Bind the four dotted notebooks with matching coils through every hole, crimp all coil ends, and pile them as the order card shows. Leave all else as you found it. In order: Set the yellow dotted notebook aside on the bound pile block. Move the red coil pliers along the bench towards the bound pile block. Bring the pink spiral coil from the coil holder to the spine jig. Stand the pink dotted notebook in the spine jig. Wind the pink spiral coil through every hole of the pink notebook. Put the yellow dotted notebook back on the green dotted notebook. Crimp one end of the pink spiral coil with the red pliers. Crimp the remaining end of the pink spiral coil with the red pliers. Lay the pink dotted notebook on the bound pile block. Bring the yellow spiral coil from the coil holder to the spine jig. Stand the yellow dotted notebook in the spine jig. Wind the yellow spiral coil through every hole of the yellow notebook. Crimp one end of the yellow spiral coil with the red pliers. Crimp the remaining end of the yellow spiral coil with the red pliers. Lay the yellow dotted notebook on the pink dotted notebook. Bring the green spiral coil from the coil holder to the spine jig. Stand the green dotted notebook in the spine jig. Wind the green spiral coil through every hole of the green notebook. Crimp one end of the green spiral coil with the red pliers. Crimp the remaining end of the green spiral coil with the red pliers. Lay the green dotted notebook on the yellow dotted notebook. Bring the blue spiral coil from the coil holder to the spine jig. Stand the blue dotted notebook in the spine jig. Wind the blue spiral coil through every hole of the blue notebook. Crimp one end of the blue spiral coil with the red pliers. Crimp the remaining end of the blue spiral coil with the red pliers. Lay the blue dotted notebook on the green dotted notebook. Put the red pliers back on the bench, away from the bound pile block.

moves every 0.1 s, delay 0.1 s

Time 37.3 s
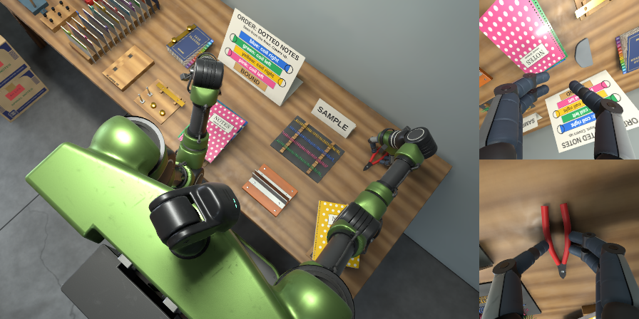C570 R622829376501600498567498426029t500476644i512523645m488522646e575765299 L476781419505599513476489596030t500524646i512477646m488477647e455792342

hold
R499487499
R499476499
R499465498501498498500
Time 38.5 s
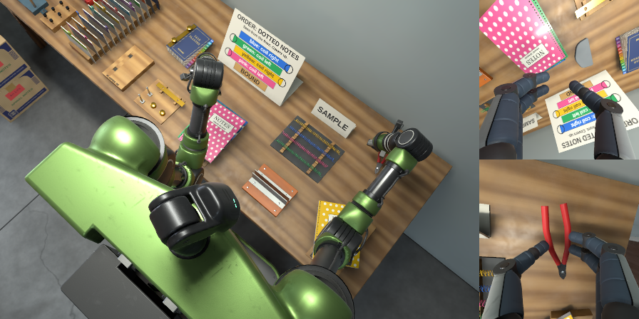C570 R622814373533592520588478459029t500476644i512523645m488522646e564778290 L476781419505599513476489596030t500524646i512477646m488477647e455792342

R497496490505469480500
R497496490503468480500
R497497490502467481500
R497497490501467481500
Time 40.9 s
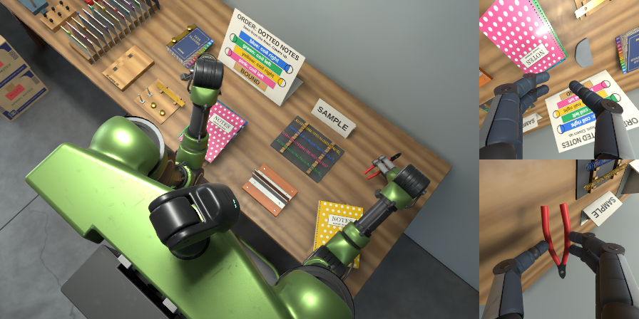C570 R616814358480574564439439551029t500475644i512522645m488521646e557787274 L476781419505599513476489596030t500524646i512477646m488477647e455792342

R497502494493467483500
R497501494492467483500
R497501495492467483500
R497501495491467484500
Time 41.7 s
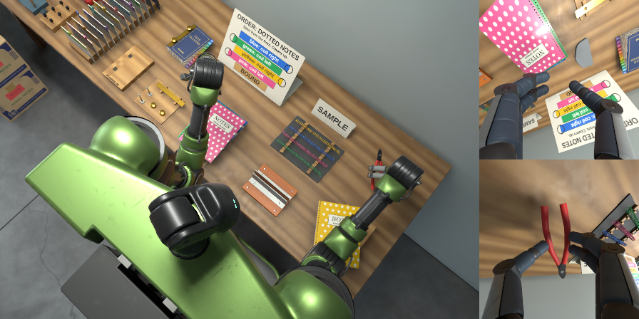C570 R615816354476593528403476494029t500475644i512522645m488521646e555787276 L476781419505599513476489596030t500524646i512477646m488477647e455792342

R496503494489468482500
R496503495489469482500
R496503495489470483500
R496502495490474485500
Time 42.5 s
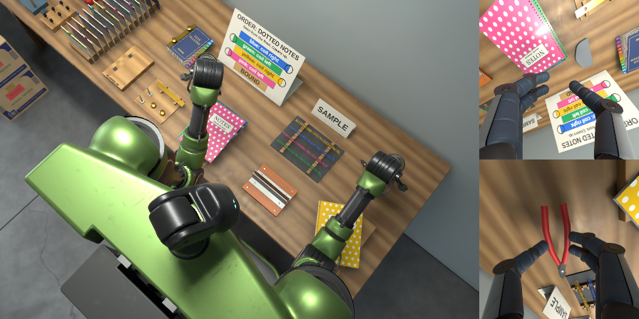C570 R613818351500600500417500445029t500475644i512522645m488521646e549789275 L476781419505599513476489596030t500524646i512477646m488477647e455792342

hold
hold
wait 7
R500510499
R500520499
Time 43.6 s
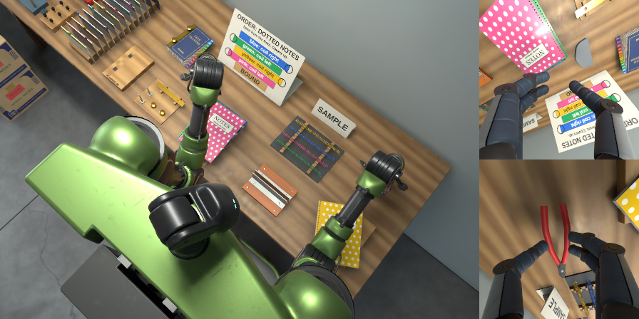C570 R613818351500600500417500444029t500475644i512522645m488521646e549789275 L476781419505599513476489596030t500524646i512477646m488477647e455792342

R500525499
R500522499
R500518499
R499516499500500501500
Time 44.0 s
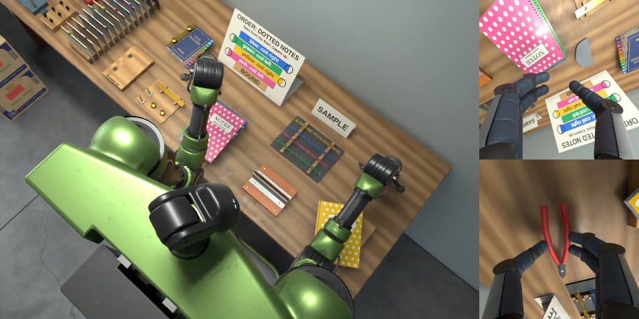C570 R613826351500600500417499444029t500475644i512522645m488521646e548790274 L476781419505599513476489596030t500524646i512477646m488477647e455792342

R499511499
hold
hold
hold
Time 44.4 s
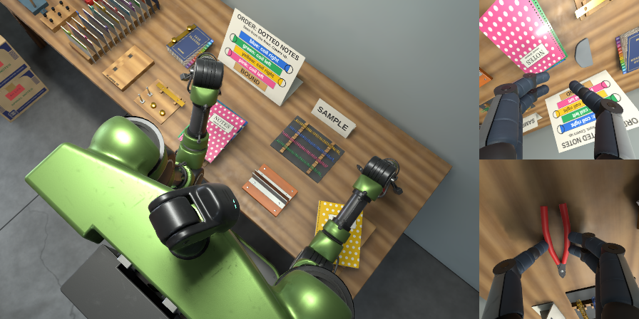C570 R613829351499600499417499444029t500475644i512522645m488521646e548790273 L476781419505599513476489596030t500524646i512477646m488477647e455792342

hold
Rt500510497i500491497m500492498
Rt500499500i500499500m500499500
Rt500498500i500501500m500501500
Rt500498500i500503500m500503500
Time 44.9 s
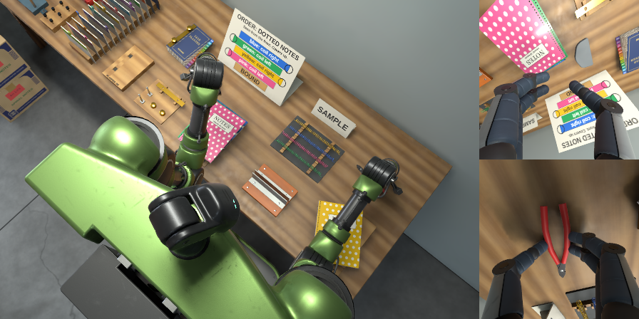C570 R613829351499600500417499444032t500472645i512523645m488522646e548790273 L476781419505599513476489596030t500524646i512477646m488477647e455792342

Rt500497500i500504500m500504500
Rt500493500i500509501m500511500
Rt500482500i500520501m500522500
Rt500475500i500527500m500522500
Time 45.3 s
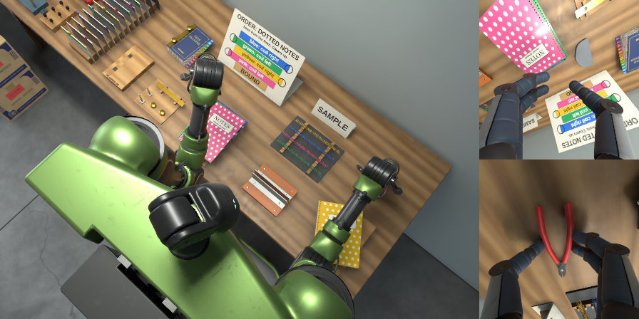C570 R613829351499600500417499444051t500464645i512533646m488532646e548790273 L476781419505599513476489596030t500524646i512477646m488477647e455792342

Rt500476499i500526499
Rt500491500i500509500m500507500
Rt500502500i500499500
Rt500507501i500494501
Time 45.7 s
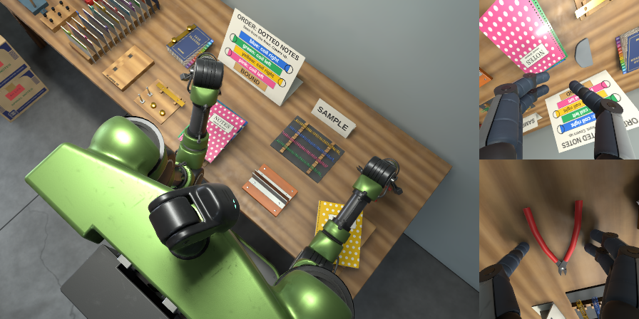C570 R613829351499600500417499444087t500446645i512552646m488548647e548790273 L476781419505599513476489596030t500524646i512477646m488477647e455792342

hold
hold
hold
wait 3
R500488499
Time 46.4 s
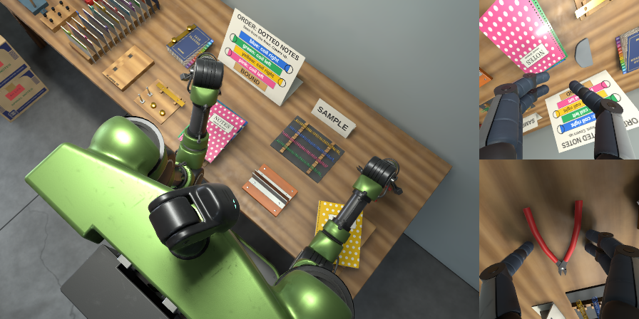C570 R613829351499600500417499444080t500451646i512548647m488548647e548790273 L476781419505599513476489596030t500524646i512477646m488477647e455792342

R500477499
R500468500
R499468499
R499477499
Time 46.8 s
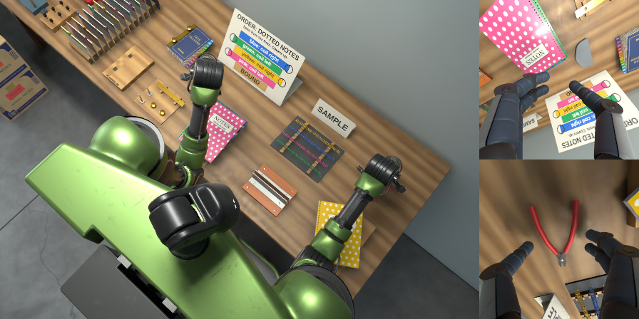C570 R613821351499600500417499444080t500451646i512548647m488548647e549789275 L476781419505599513476489596030t500524646i512477646m488477647e455792342

hold
R500496499
hold
hold
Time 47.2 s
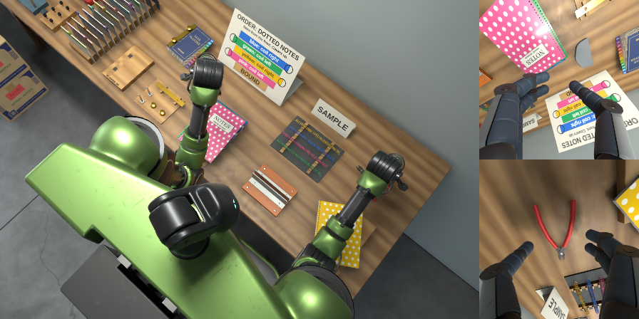C570 R613818351499600500417499444080t500451646i512548647m488548647e550789275 L476781419505599513476489596030t500524646i512477646m488477647e455792342

hold
R500498499 L499498499
R500495499e501494502 L499494499e500495501
R500489499e501489501 L500489499e500489501
R499482499e501481501 L500482499e500482500
R499476499e501476501 L500476499e500477500
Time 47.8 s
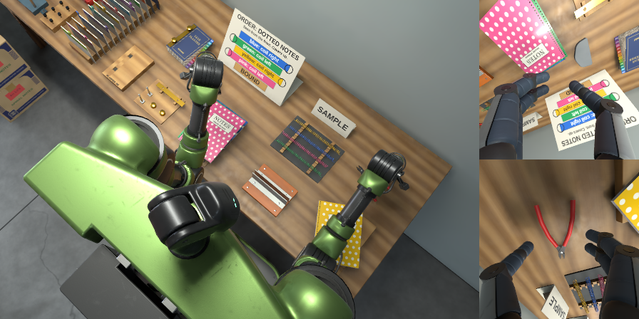C570 R614815351499600499417499444080t500451646i512548647m488548647e550786276 L476778419505599513476489596030t500524646i512477646m488477647e455789343

R499471499e501473502 L499470499e501473502
R499467499e502471503 L499467499e502471505
R500467500e502471503 L499467499e502471505
R500469500e502472502 L500469499e502472503
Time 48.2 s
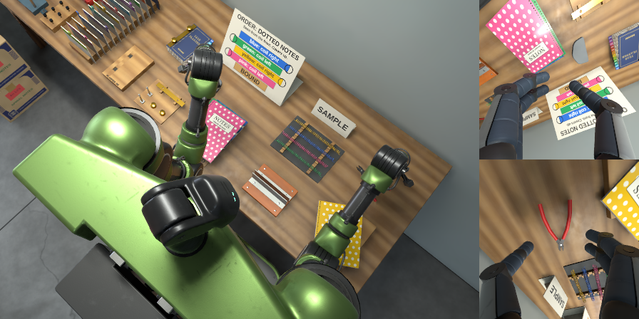C570 R613805351499600500417499444080t500451646i512548647m488548647e550777276 L476768419505599513476489596030t500524646i512477646m488477647e455780344

R500471499e501472502 L500471499e501473502
R499474499e501473501 L500474499e500473500
R499473499e501473501 L499473499e500473500
R499473499e501472501 L499473498e500473500
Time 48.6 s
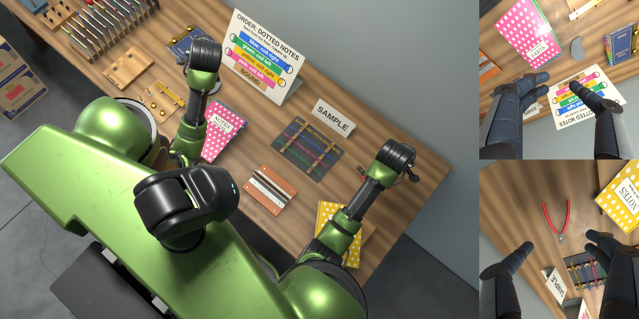C570 R613796351499600500417499444080t500451646i512548647m488548647e550768276 L476758419505599513476489596030t500524646i512477646m488477647e455771344

R500473499e501472501 L499473499e500473500
R500472499e501472501 L500472499e500473500
R500472499e501472501 L500472499e501472501
R499473499e501472501 L500473499e500473500
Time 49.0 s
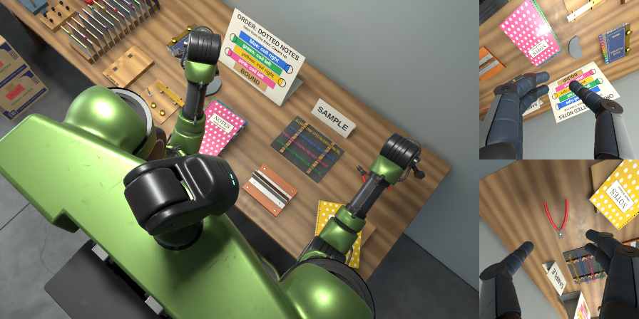C570 R613787351499600500417499444080t500451646i512548647m488548647e550759276 L476749419505599513476489596030t500524646i512477646m488477647e455762344

R499473499e501473501 L499473499e500473500
R499474498e501473501 L499474499e500473500
R500472498e501473501 L499472499e501473501
R500472499e501473501 L500472498e501473501
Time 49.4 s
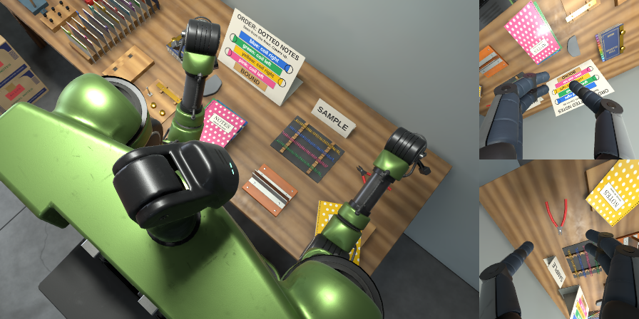C570 R613778351499600499417499444080t500451646i512548647m488548647e550750276 L476740419505599513476489596030t500524646i512477646m488477647e455753344

R500473499e501473502 L500472498e501473501
R499474499e501473501 L500474499e500474500
R499474499e501473501 L499474499e500474500
R499475499e501473501 L499476499e499474498
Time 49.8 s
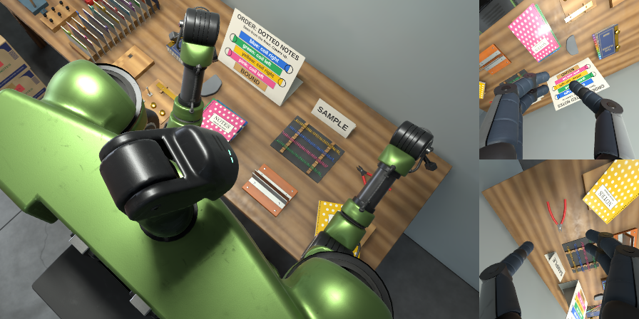C570 R613769351499600499417499444080t500451646i512548647m488548647e550741276 L476732419505599513476489596030t500524646i512477646m488477647e455744344

R500479499e500473500 L499479499e498475495
R500486499e500480500 L499485499e498481496
hold
R499497499
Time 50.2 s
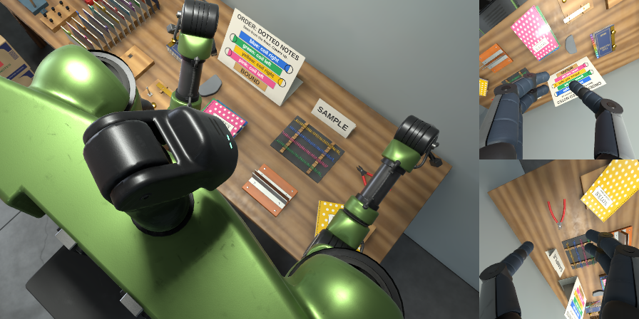C570 R613764351499600500417499444080t500451646i512548647m488548647e550734275 L476726419505599512476489596030t500524646i512477646m488477647e455737342

L500499499
hold
hold
hold
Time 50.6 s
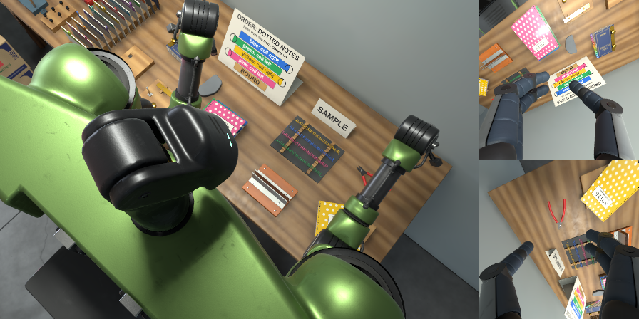C570 R613764351499600500417499444080t500451646i512548647m488548647e550734275 L476726419505599512476489596030t500524646i512477646m488477647e455737342

R498500499i500499500m500499500 L500501497
R490509503500498500500t500509500i500491500m500491500 L501512493500496501500
R480520508500497500500t500512500i500488500m500488500 L502527487501493501500
R468533513500495500500t500512500i500488500m500488500 L503544481501488502500
R461541517500493500500t500512500i500488500m500488500 L504554477501486502500
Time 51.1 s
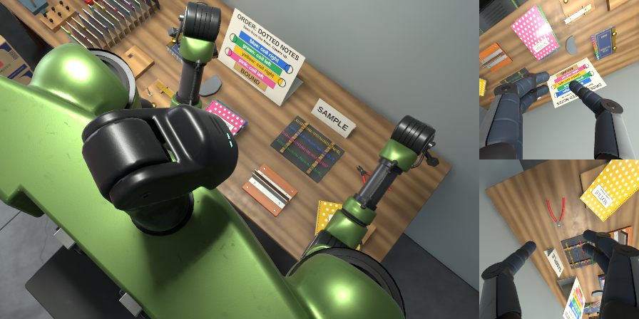C570 R610768353499600499418499442063t500459646i512540647m488540647e547735274 L477731417504599513471489595030t500524646i512477646m488477647e452739335

R455546519500492500500t500512500i500488500m500488500 L505561474501484503500
R454547520500492499500t500512500i500488500m500488500 L505563474501484503500
R454548520501493499500t500513500i500488500m500488500 L506564474501483503500
R455548520501493500500t500505500i500495500m500496500 L506563474501483503500
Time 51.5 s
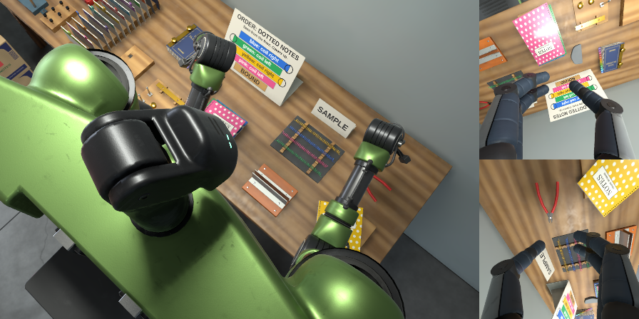C570 R595783359499600499424499435036t500473646i512527647m488526647e541737272 L478752409498599514455486588030t500524646i512477646m488477647e445741320

R455548520501492500500m500499500 L506563474501483503500
R455548520501492500500t500504500i500497500m500497500 L505563474501484503500
R454548520501492500500t500502500i500499500m500498500 L505564474501484502500
R455547519501493500500 L505564473501484502500
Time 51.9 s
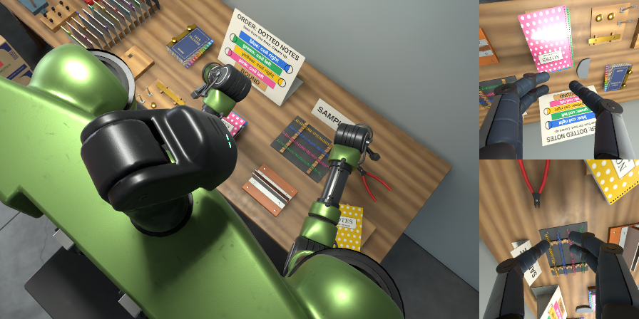C570 R580799366500600499430499429026t500478646i512522647m488522647e538737273 L480773400491599514439483578030t500524646i512477646m488477647e440740314

R460541517501494500500t500501500i500499500m500499500 L506563474501483502500
R468533514501495500500t500502500 L505562474501483503500
R480519509i500496500m500496500 L505554478501485503500
R491509503500498500500i500499500m500499500 L504543482501488502500
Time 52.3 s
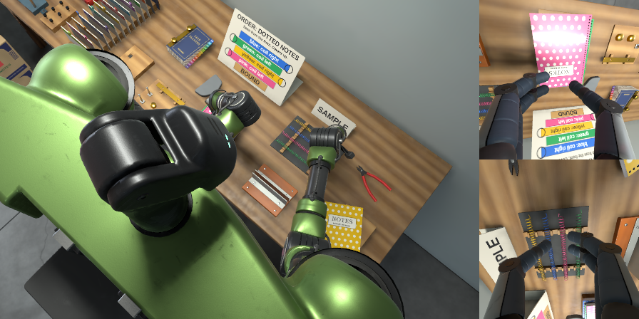C570 R567813372500600500435500424023t500480646i512521647m488521647e536736278 L482795392486598513426480564030t500524646i512477646m488477647e440740315

Rt500502500i500499500m500499500 L503526488
Rt500501500i500498500m500498500
Rm500498500 L500503497
hold
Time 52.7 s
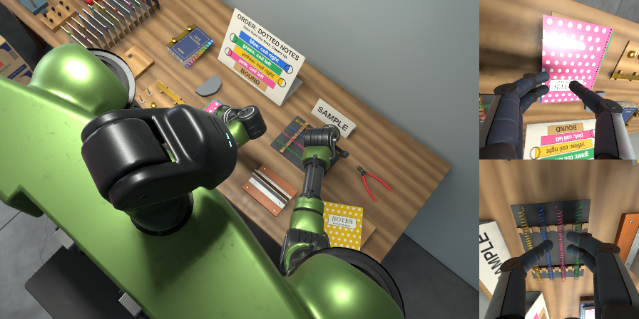C570 R566814373500600499436500424019t500482646i512518647m488518647e536736278 L483804388483598513421479558030t500524646i512477646m488477647e440741316

hold
hold
hold
hold
R493509504501501500500
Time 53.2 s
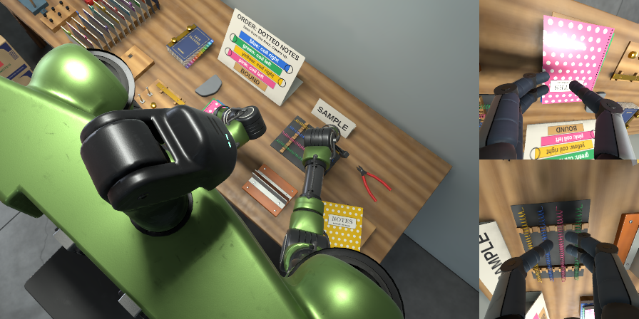C570 R566814373500600499436500424018t500482646i512517647m488517647e536736278 L483804388483598513421479558030t500524646i512477646m488477647e441741316

R487519509501502500500
R483527512501502501500
R484527511501502501500
R488524508
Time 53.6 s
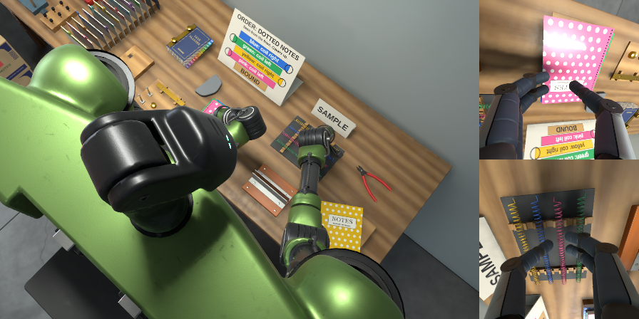C570 R562822376499600500434500425018t500482646i512517647m488517647e536733284 L483804388483598513421479558030t500524646i512477646m488477647e441741316

R493519504501501500500
R497511501
R499505499
Rt500499500
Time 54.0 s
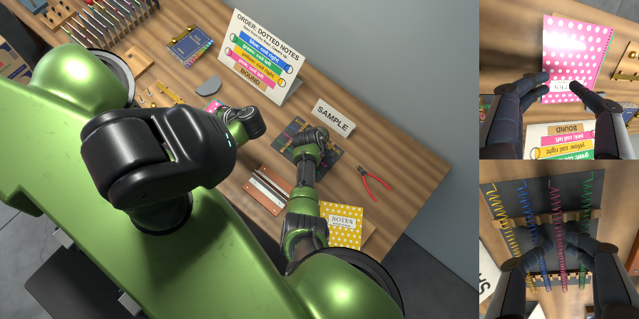C570 R560827377499600501433500425017t500483646i512517647m488517647e536732287 L483804388483598513421479558030t500524646i512477646m488477647e441741316

Rt500504500i500496500m500496500
Rt500503499i500498499m500498499
Rt500510496i500493497m500492497
Rt500517492i500487495m500487495
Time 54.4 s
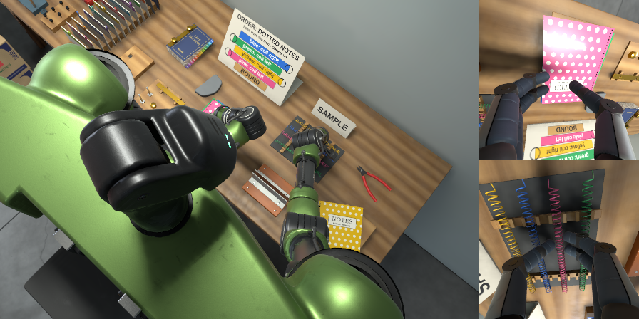C570 R560827377499600501433500425010t500487645i512514646m488514646e536732287 L483804388483598513421479558030t500524646i512477646m488477647e441741316

Rm500487495
Rt500514494i500487496
Rm500487495
Ri500488495m500488495
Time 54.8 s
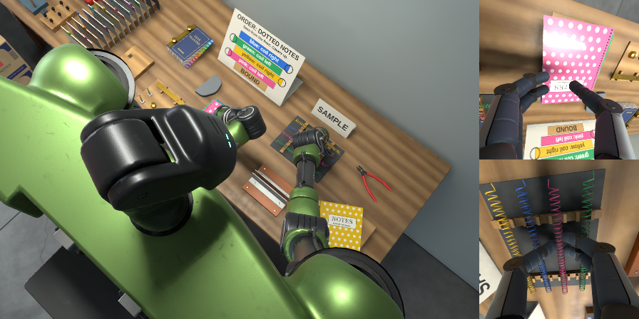C570 R560827377499600501433500425006t500489643i512513646m488513645e536732287 L483804388483598513421479558030t500524646i512477646m488477647e441741316

Rt500513495m500489496
hold
Rt500512495i500490496
Rt500511495m500490496
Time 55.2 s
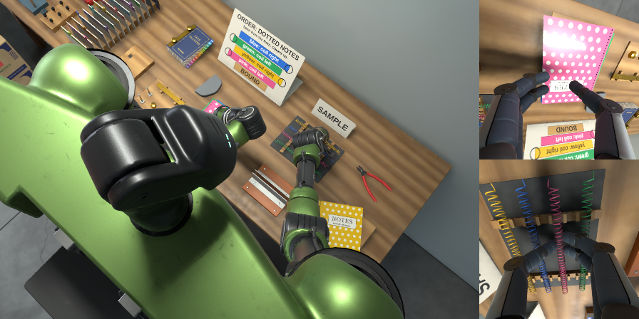C570 R560827377499600501433500425007t500489644i512513646m488513646e536732287 L483804388483598513421479558030t500524646i512477646m488477647e441741316

hold
R500495499t500510496i500491497m500491497
R500487499
R500478498t500509496
R500472495i500491496
R502468488m500491497
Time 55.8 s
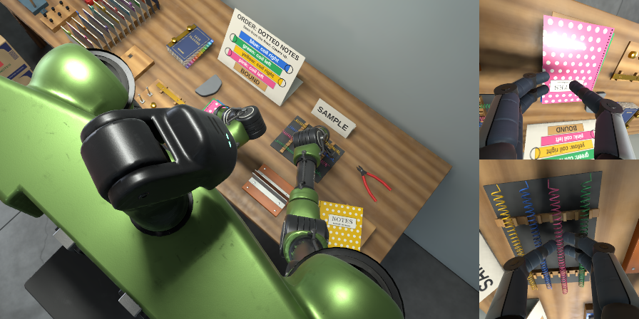C570 R560823377499600501433500425007t500489644i512513646m488513646e535733284 L483804388483598513421479558030t500524646i512477646m488477647e441741316

R504464481
R506464477
R505468478t500508497i500492497m500492497
R504477483
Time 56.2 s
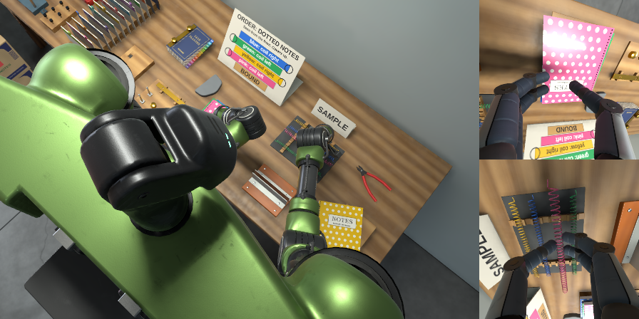C570 R562811372499600501433501425007t500488644i512512646m488513646e534737274 L483804388483598513421479558030t500524646i512477646m488477647e441741316

R502487490
hold
hold
hold
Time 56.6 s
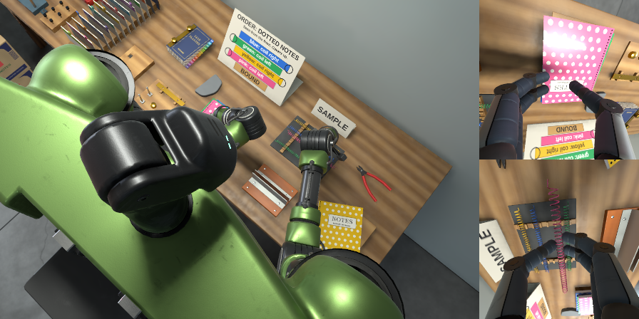C570 R562807368499600501433500425007t500488644i512512646m488513646e534738271 L483804388483598513421479558030t500524646i512477646m488477647e441741316

hold
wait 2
L504510497
L508520495500501500500
L511529494
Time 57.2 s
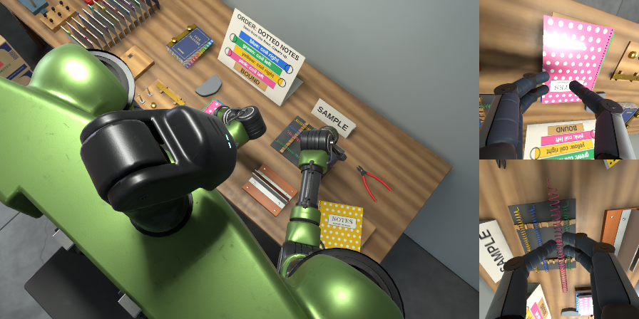C570 R562807368499600501433500425007t500488644i512512646m488513646e534738271 L484805388483598513421479558030t500524646i512477646m488477647e441741317

L511531494499502500500
L507529497
L502525500
L493517505
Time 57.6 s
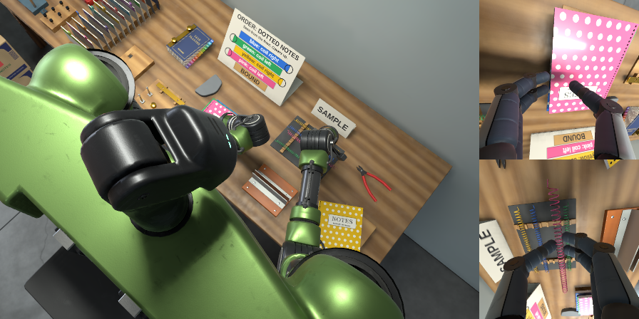C570 R562807369499600501433500425007t500488644i512512646m488513646e534738271 L487815387483598512422479560030t500524646i512477646m488477647e444741319

L486509510
L481503513
L479501514
L479500514
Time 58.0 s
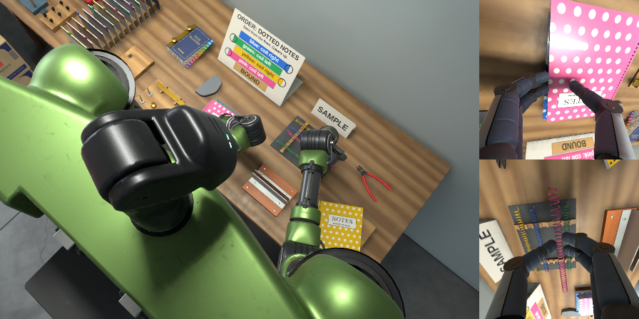C570 R562807368499600501433500425007t500488644i512512646m488513646e534738271 L483819390484598512422480560030t500524646i512477646m488477647e444741319

L481499513
L486499509
L492497505
L497489501499500499500
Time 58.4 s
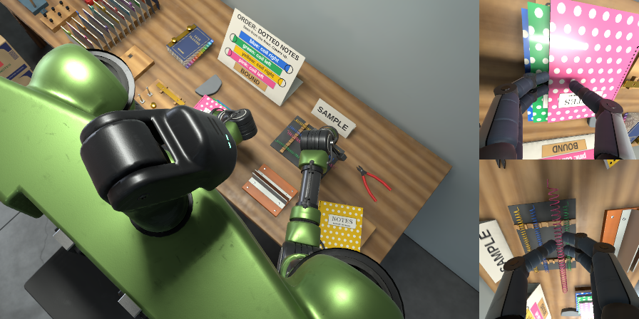C570 R562807368499600501433500425007t500488644i512512646m488513646e534738271 L477819394484598512422480560031t500524646i512477646m488477647e443741318

L497480501497500496500
L488480508491500488500
L476486517484499479500
L466492525479499472500
